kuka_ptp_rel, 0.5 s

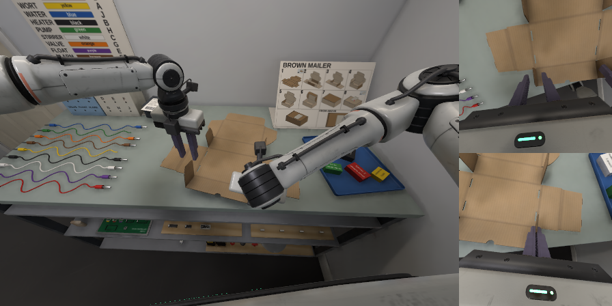R joints 94 24 -115 129 56 -89 132, 398 -121 54, 46 -18 -87, -36 -93 0, 2. L joints 101 21 -105 83 102 -81 38, 508 90 122, 0 0 -100, -36 -93 0, 34. Torso joints 399. Base. Head -6 48. Camera 148 -8 516, 66 -7 -74, -11 -99 0

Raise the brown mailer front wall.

R: PTP_REL {A1 0.82, A2 8.83, A3 7.03, A4 -11.76, A5 24.02, A6 10.24, A7 -24.63}
R: GRIP(0.0)
L: PTP_REL {A1 0.22, A2 0.04, A3 0.13, A4 0.02, A5 0.16, A6 -0.24, A7 -0.02}
SET_torso({t1 -2.4})
